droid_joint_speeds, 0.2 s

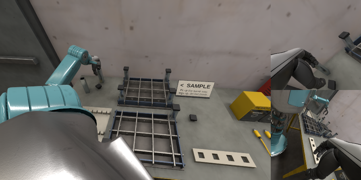R joints 97 63 -101 85 129 -71 -77, 458 -314 225, 0 0 -100, 0 100 0, 52, tips 15 13 124, 21 80 125, 4 80 125. L joints -22 46 55 100 36 -71 21, 293 707 185, 8 11 -99, -65 -75 -14, 48, tips 15 -15 124, 21 -78 125, 4 -78 126. Torso joints 401. Base. Head 51 44. Camera 91 64 612, 45 56 -70, 78 -63 0

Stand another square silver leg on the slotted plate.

[0.00, 0.00, 0.00, 0.00, 0.00, 0.00, 0.00, 0.46, 0.000, 0.000, 0.000, 0.000, 0.000, 0.000, 0.000, 0.000, 0.000, -0.11, -0.09, 0.40, -0.28, -0.07, -0.20, 0.05, 0.50, 0.000, 0.000, 0.000, 0.000, 0.000, 0.000, 0.000, 0.000, 0.000, 0.000, 0.000, 0.000, 0.00, 0.00, 0.00]
